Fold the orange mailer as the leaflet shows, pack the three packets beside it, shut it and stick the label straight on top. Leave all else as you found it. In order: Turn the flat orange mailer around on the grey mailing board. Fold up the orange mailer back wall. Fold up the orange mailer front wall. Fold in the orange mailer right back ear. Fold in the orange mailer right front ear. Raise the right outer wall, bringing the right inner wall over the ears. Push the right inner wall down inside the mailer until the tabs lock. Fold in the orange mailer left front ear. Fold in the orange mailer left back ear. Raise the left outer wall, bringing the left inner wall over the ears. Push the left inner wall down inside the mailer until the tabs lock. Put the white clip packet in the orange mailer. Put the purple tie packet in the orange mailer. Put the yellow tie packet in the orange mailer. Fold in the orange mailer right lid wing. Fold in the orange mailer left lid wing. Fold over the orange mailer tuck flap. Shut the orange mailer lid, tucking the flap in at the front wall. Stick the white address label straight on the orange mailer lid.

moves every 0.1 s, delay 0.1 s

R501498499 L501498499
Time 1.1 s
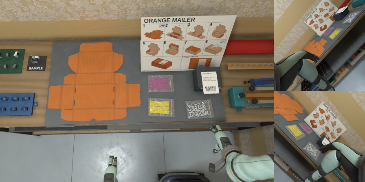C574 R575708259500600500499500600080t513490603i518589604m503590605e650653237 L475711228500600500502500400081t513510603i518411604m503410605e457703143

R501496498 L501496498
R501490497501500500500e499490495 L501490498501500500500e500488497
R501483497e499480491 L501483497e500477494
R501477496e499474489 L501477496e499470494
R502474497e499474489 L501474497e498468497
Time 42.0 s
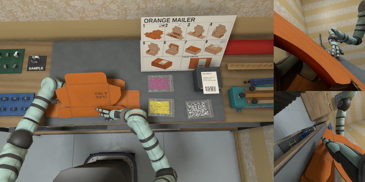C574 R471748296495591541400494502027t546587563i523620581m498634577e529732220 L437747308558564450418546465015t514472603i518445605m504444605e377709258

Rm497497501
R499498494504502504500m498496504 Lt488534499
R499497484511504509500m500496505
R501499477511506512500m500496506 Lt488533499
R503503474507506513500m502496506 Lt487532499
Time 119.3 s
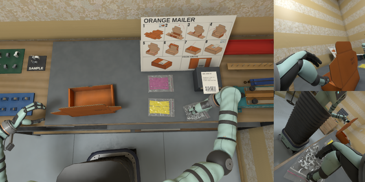C574 R572747295497600497402496478045t512500604i518555606m504562606e574695237 L397709286579558521480555419042t513488604i518434605m503433605e355728193

R501499499i500492499
Ri500492499m500494499
Ri500492499m500494499
Ri500492499m500495500
Ri500492498m500495500
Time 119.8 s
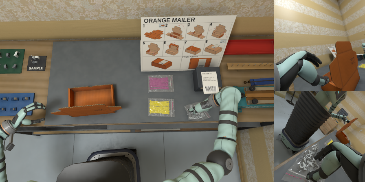C574 R572747295497600497402496478038t512500604i518547606m504555605e574695237 L397709286579558521480555419042t513488604i518434605m503433605e355728193

Ri499497499m500495500
R501498499m500494499
Rm500494500
R500498499m500494500
Rm500494500
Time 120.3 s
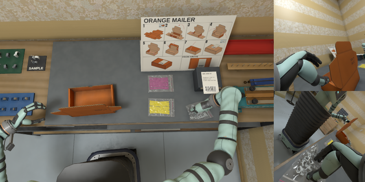C574 R573747295497600497402496479033t513500604i518544606m504549606e574695237 L397709286579558521480555419042t513488604i518434605m503433605e355728193

Rm500493499
Rm500493499
Rm500493499
Rt500508501i500496499m500497498
Rt501518500i499490496m501495496
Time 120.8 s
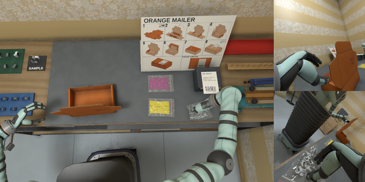C574 R573747295497600497402496478030t513500604i517543606m503542607e574695237 L397709286579558521480555419042t513488604i518434605m503433605e355728193

Rt501527498i499485493m501492495
Rt502527495i498485492m501490495
Rt501523495i499488494m500490497
Rt501518495
Rt504520494i499494496m501494497
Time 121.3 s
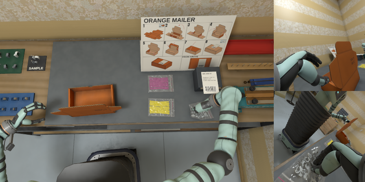C574 R573747295497600497402496479001t510518604i516529600m504536604e574695237 L397709286579558521480555419042t513488604i518434605m503433605e355728193

Rt504520494i499494496
R499499499t503516496i499492496m500496497
R499498499t503514497
R499486499t503512497i499492495
R500470499i499492496e507488497
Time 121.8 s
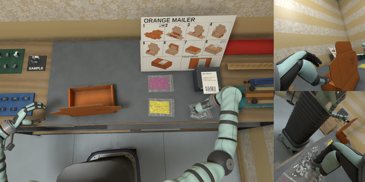C574 R573746295497600496402496479000t512523603i517535603m504536604e574695237 L397709286579558521480555419042t513488604i518434605m503433605e355728193

R500462499t502512497m500496497
R500461499
R500461499t503512497
R500462499i499495497
R500474499m499495498
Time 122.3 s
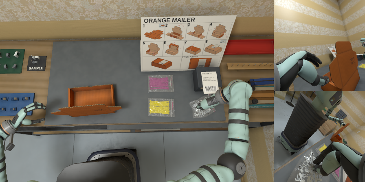C574 R573726295497600497402496479000t507522603i517532601m505537604e579684235 L397709286579558521480555419042t513488604i518434605m503433605e355728193

R499489499
Rt503510497i499496498
hold
hold
hold
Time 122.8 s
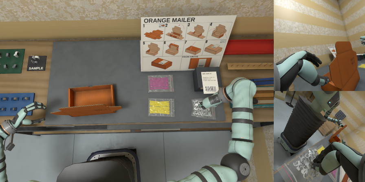C574 R573722295497600496402496479000t514524603i517535603m505534604e581680234 L397709286579558521480555419042t513488604i518434605m503433605e355728193

R477498502499501500500
R454497505497501500500t501507498
R445497506497501501500
R444497507497502502500e491515511
R446497507497502502500i499498499m499504499
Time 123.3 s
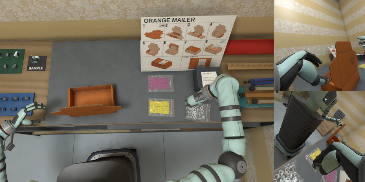C574 R555722297496600493402495480000t513526602i517533602m504533603e580682236 L397709286579558521480555419042t513488604i518434605m503433605e355728193

R446497506497502501500
R445497506497502501500t501504500i500500499m499504501
R445497507498502502500t500495502i501504502m500505503
R445497507498502502500t500500502i502508503m500505503
R446497507497502502500t500505501i501507503e479515523
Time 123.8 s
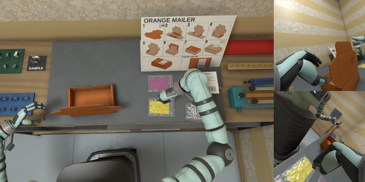C574 R525721301495599487402493484001t512524604i517535603m504539604e573689245 L397709286579558521480555419042t513488604i518434605m503433605e355728193

R446497507497502502500e476515524
R445497506497502501500t500507500e474513524
R446497506498502501500t500506500
R446497506498502502500t500506500
R453497505498502502500t500506500
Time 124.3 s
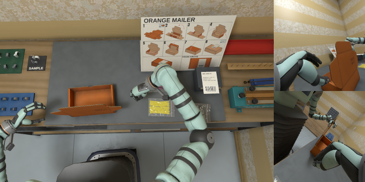C574 R495720305492598482401490488000t512532605i517542605m504541605e560696258 L397709286579558521480555419042t513488604i518434605m503433605e355728193

R474498503t501506498i500496499m500499499
Ri500496499
Rt501503499i500497499
Rt501504499i499497499
R500499499500500500500t501502499i500502500
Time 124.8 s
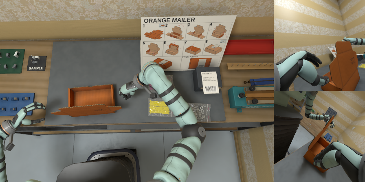C574 R486720307491598480401489489000t512534605i518541605m504541605e553697263 L397709286579558521480555419042t513488604i518434605m503433605e355728193

Rt499487502i501519503m499511503
Rt499465501i503543500m499537503
Rt500445490i501561487m500557493
Rt500454487i499552482m501555484
Rt501468484m501533485
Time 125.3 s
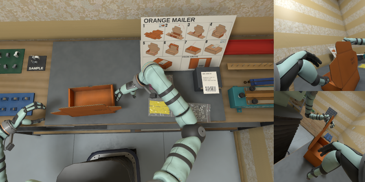C574 R485720307491598480401489489080t512492603i519591603m503586605e553697263 L397709286579558521480555419042t513488604i518434605m503433605e355728193

Rt501484489i499511491
Ri500504496m500506495
hold
R515500497501501499500
R540503493503502499500
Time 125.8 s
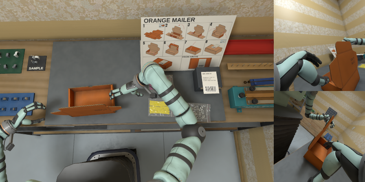C574 R486720307491598480401489489080t513469589i518610590m503611591e553697263 L397709286579558521480555419042t513488604i518434605m503433605e355728193

R557506490503503499500
R563507489503503498500
R563507489504503497500e528494467
R562506490504504497500e524494467
R562506490503504497500e521492469
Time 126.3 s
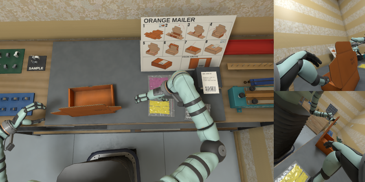C574 R518724302493599488400493495080t513469589i518610589m503611591e569694247 L397709286579558521480555419042t513488604i518434605m503433605e355728193

R562507490503503497500
R562507490504503497500
R562507490504503497500
R562507489503503497500
R562507490503504497500
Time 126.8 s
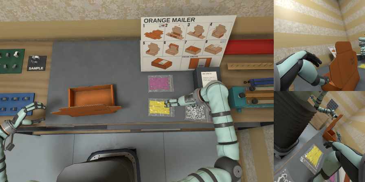C574 R552728297496600495400497501080t513469589i518610589m503611591e579690231 L397709286579558521480555419042t513488604i518434605m503433605e355728193

R555515491504503497500e502503490
R545528492503502497500e496514496
R529528494501502498500
R512514497
hold
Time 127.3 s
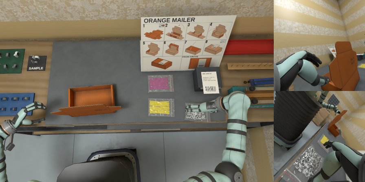C574 R576739294499600500400499506080t513469589i518610589m503611591e579692227 L397709286579558521480555419042t513488604i518434605m503433605e355729193

hold
hold
R498506499
R497514499
R497517499501500499500
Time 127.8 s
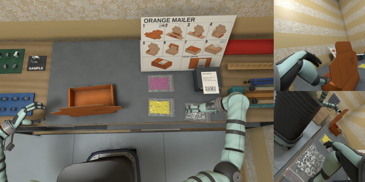C574 R576742294500600500400500506080t513469589i518610589m503611591e579693227 L397709286579558521480555419042t513488604i518434605m503433605e355728193

R497516499
R498513498500500499500
R499509498
R499507499
R499506499
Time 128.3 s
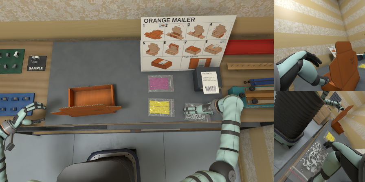C574 R575750293501600500400501506080t513469589i518610589m503611591e576698227 L397709286579558521480555419042t513488604i518434605m503433605e355729193

hold
hold
hold
Rt500504504i500495504m500495504
Rt500509508i500490508m500490508
Rt500511508i500488509m500488509
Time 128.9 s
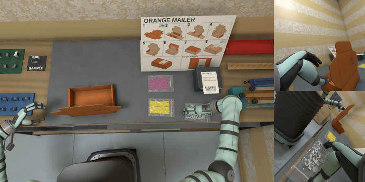C574 R575751293501600500400501506080t513471591i518608592m503610592e576699227 L397709286579558521480555419042t513488604i518434605m503433605e355729193

R500500499t500509506i500488508m500486509
Ri500487508m500484509
Rt500505503i500486508m500483509
Rt500506504i500484507m500481508
Rt500507503i499492503m500480506
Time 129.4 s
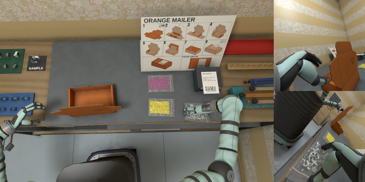C574 R574750293499600501400499506080t513480598i519599600m504604600e576699227 L396709286579558521481555419042t513488604i518434605m503433605e355728193

Rt500507504m500479505
Rt500508504
Rt500509504i500498501m500482505
Rt500513504i500499500
Rt500518504
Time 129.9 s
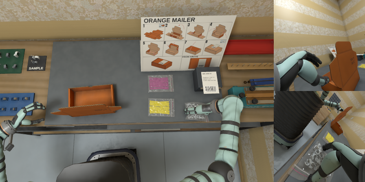C574 R574749293499600501400499506080t513483601i518594601m504600601e576698227 L396709286579558521481555419042t513488604i518434605m503433605e355729194

Ri500499500
Rt500512503i500501500
Rt500507503m499484504
hold
Rt500508503
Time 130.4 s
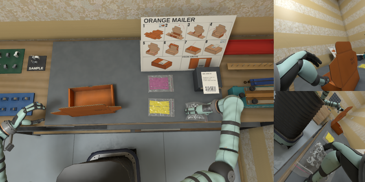C574 R574749293499600501400499506080t513488602i518595601m504597602e576698227 L396709286579558521481555419042t513488604i518434605m503433605e355729194

Rt500511502
Rt500512502
Rt500511502m499500500
Rt500509502
hold
